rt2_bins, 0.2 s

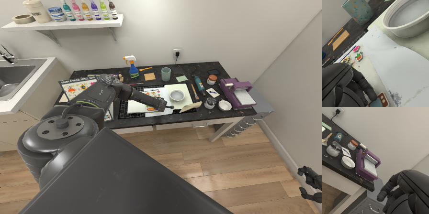R 377 -379 234, 28 9 -95, 91 28 30, 22, tips 14 15 90, 14 63 92, 6 37 62, -8 34 55, -18 33 50. L 520 288 12, 0 0 -100, -78 -62 0, 6, tips 14 -26 90, 15 -51 90, 5 -36 62, -8 -34 55, -18 -33 50. Base. Head 31 54. Camera 113 37 700, 50 30 -81, 52 -85 0

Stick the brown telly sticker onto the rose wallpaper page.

0 128 128 128 128 128 128 184 128 128 128 128 128 128 128 128 128 128 128 128 128 128 128 128 128 128 128 128 128 252 129 125 127 129 131 126 128 128 126 128 128 126 129 128 127 128 128 128 128 128
